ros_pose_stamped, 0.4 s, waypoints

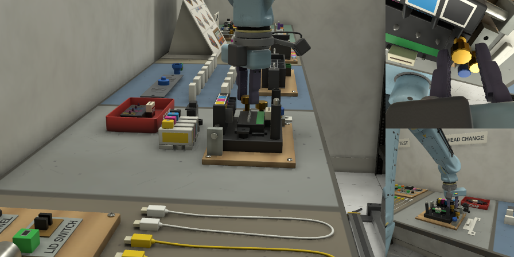R 437 -22 925, 0 0 -100, 58 -82 0, 27. Base. Camera 406 961 1141, 13 -95 -27, -99 -14 -1
pose: {position: {x: 0.4372, y: -0.0224, z: 0.9245}, orientation: {x: -0.953, y: -0.304, z: 0.001, w: 0.002}}
gripper: {position: 0.0274}
base: {forward: 0.0000, left: 0.0000, turn_left: 0.000}

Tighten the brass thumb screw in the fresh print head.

pose: {position: {x: 0.4339, y: -0.0316, z: 0.9243}, orientation: {x: -0.759, y: -0.652, z: 0.000, w: -0.001}}
base: {forward: 0.0000, left: -0.0002, turn_left: 0.000}
